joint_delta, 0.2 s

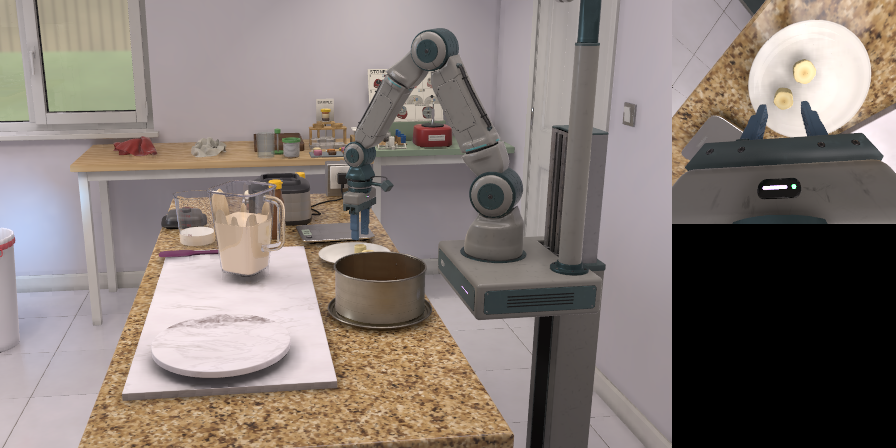R joints 32 21 -6 128 4 32 -4, 365 -232 67, -1 0 -100, 59 80 0, 48. Torso joints 598. Base. Camera 695 1783 669, -12 -95 -27, -99 13 -1

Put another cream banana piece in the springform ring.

R500508501501501491499500 B500500500
